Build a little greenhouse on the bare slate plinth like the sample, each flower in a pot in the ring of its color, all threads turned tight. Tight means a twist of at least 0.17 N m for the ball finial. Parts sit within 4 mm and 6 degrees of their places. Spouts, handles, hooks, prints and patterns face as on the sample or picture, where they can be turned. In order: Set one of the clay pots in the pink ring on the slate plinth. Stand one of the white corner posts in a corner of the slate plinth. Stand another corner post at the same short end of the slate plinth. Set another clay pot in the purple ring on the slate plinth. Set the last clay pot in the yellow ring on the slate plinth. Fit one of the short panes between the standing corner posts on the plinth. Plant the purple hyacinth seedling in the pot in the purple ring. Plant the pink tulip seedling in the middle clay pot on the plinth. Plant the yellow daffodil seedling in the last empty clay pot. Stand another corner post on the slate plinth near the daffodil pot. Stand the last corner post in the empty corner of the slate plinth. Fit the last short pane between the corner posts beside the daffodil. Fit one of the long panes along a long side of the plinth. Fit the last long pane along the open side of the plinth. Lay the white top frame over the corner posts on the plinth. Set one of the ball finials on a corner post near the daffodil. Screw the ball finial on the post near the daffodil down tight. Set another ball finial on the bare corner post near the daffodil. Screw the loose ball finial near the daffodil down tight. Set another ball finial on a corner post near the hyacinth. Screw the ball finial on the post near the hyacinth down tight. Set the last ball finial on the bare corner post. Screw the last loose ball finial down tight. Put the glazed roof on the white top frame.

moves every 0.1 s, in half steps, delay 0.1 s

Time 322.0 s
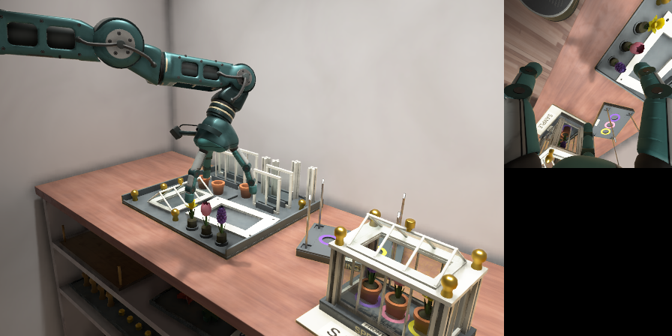C520 R481593469500600500562500578148t500416653i573542653m427542653e435515458

hold
R500500507503496501500t500506500i495497500m505497500
R501500518507490500500t500512500i490494500m510494500
R502500538513478499500t500511500i490494500m510494500
R501500560519466500500t500509500i491495500m509495500
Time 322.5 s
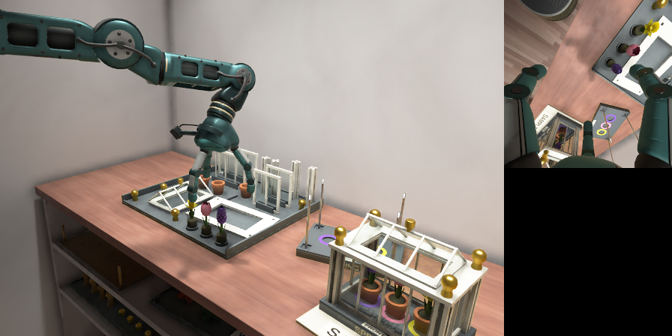C520 R481593472500600503558497581134t500425653i565538653m435538653e435515458

R499498580525452499500t500506500i491495500m509495500
R497496591528442499500t500505500i491495500m509495500
R496492578525450499500t500505500i491495500m509495500
R494498548516468500500t500507500i491495500m509495500
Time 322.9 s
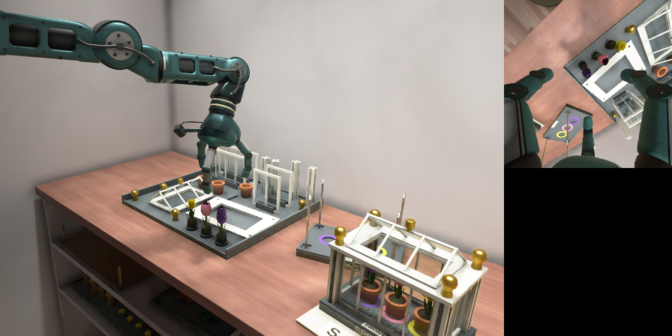C520 R481592489495598520527482595112t500433653i555532653m445532653e432516463

R496494540513472499500t500508500i491495500m509495500e489526509
R493492551515462498500t500508500i490494500m510494500e482536513
R486492565517448497500t500508500i490494500m510494500
R481488577520438495500t500508500i490494500m510494500
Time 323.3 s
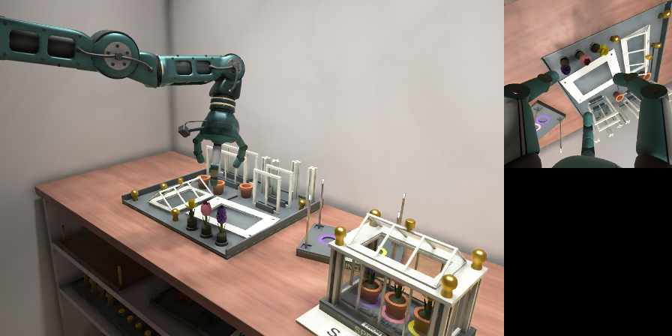C520 R479591499490595529502471596089t500442653i544525653m456525653e430521466

R477486577519432493500t500508500i490494500m510494500
R475486571516432492500t500509500i495497500m505497500
R475482567514430489500t500512500i495497500m505497500
R474484561512432488500t500512500
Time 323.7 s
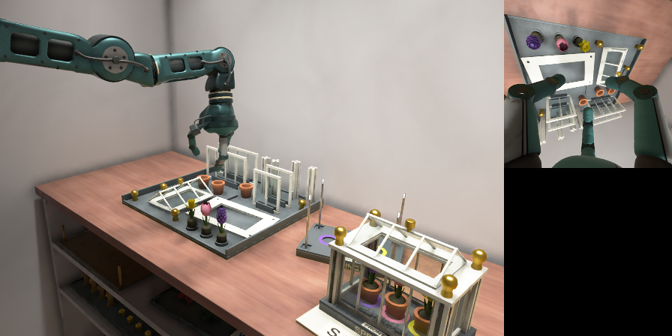C520 R474588515479592533456461581067t500453653i534520653m466520653e426523471

R473486556511432487500t500503499i493496498m507496498
R475484555510430485500t500509497i485491495m515491495
R476484550506430482500t500504499i497498499m503498499
R479482546504432479500t500502500i505503501m495503501
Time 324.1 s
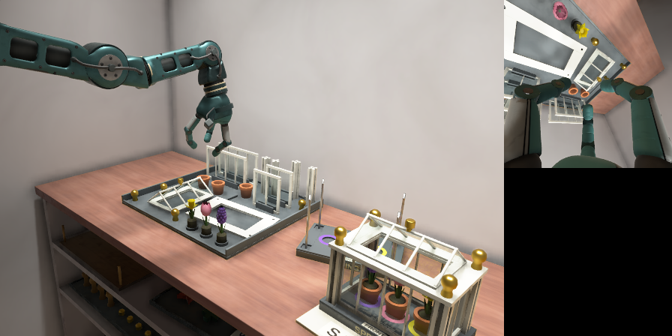C520 R469585527473592527419463545044t500464651i524514650m476514650e420528476

R480482545503432477500
R482482544499434475500t500499501
R486480542498434473500
R487478541498436471500
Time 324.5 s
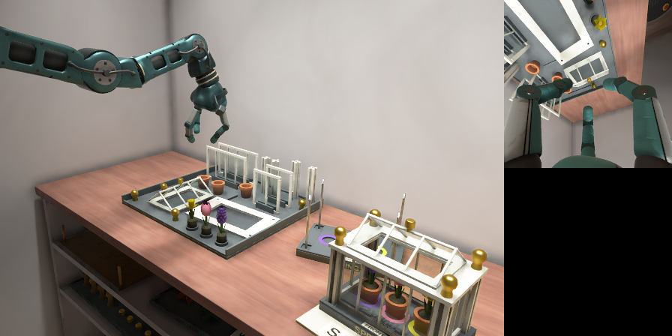C520 R465581536479597515402478500055t500464652i531518652m469518652e415531480

R491478538497440469500
R494476536496446470500
R495478531495454473500
R497480525497464476500
